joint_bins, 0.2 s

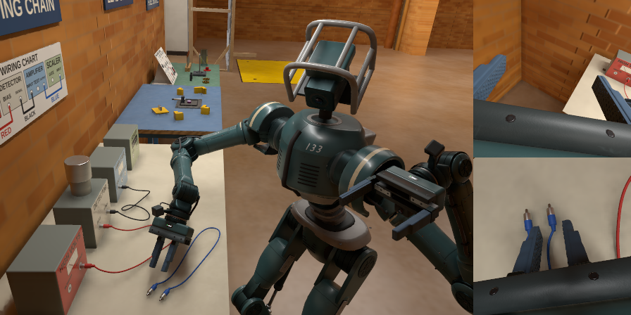R joints 65 35 -79 105 -138 57 42, 542 -40 57, 57 38 -73, 55 -83 0, 27. L joints -8 62 79 142 -93 87 21, 315 393 404, 97 -6 -25, -8 -100 -5, 110. Torso joints 378. Base. Camera 817 704 755, -51 -75 -43, -84 55 5

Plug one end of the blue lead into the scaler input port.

129 117 122 109 126 118 127 62 128 129 128 128 128 128 128 255 127 128 128 128
